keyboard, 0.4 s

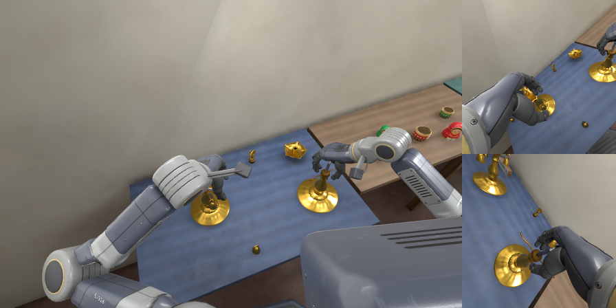R 258 686 471, -1 100 2, -74 -2 68, 38, tips 15 20 124, 24 73 125, 6 74 125, -10 41 62, -21 40 56. L -64 539 341, 18 98 1, 4 0 -100, 44, tips 15 -17 124, 23 -76 125, 7 -77 125, -10 -40 66, -21 -39 60. Base. Camera 842, -6 77 64, 100 8 0

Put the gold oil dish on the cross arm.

R> r38 ring 0 0 1 little -1 0 1
